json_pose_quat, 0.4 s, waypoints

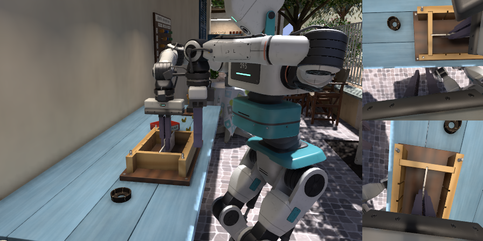R 482 55 63, 1 1 -100, 86 -50 0, 3. L 431 223 131, 0 0 -100, -39 -92 0, 21. Base. Camera 727 921 403, -32 -91 -26, -94 33 -1
{"right": {"position": [0.482, 0.055, 0.063], "rotation": [0.003, -0.867, -0.498, -0.005], "gripper": 0.003}, "left": {"position": [0.431, 0.223, 0.131], "rotation": [0.001, -0.979, 0.202, 0.001], "gripper": 0.021}, "base": [0.000, 0.000, 0.000]}

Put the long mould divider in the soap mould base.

{"right": {"position": [0.483, 0.055, 0.061], "rotation": [0.005, -0.867, -0.498, -0.008], "gripper": 0.019}}
